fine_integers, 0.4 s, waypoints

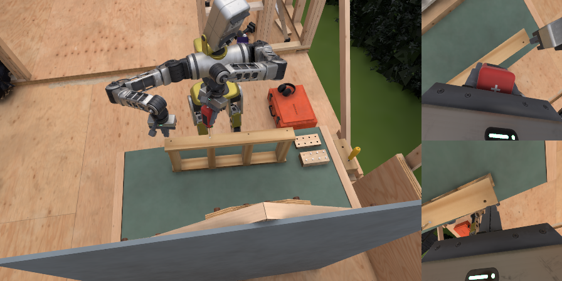R 360 -335 299, 0 0 -100, -34 -94 0, 0. L 414 -152 414, 19 -32 -93, -85 -53 0, 42. Base. Camera 1061 -282 1317, -51 11 -85, 27 96 -4
36020,-33458,29926,30934,-5397,-26,0,41444,-15192,41381,25453,-14150,4894,4176,0,0,0

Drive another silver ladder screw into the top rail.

35954,-33416,29946,30934,-5396,-6,500,53564,-6703,43332,28016,-8684,6690,1993,-6,5,1
